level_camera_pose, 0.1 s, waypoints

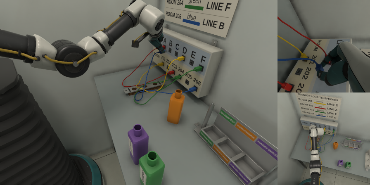R 110 248 690, 58 78 24, -38 -1 93, 3, tips 16 33 124, 16 58 125, 6 45 63, -10 43 56, -22 42 51. Base. Camera 442, -1 60 80, 100 2 0
R527562423558578524462499593003t500500500i500500500m500500500r500500500l500500500 B500500500

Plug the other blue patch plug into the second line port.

R530562423558578524463499593000t506535484i507468482
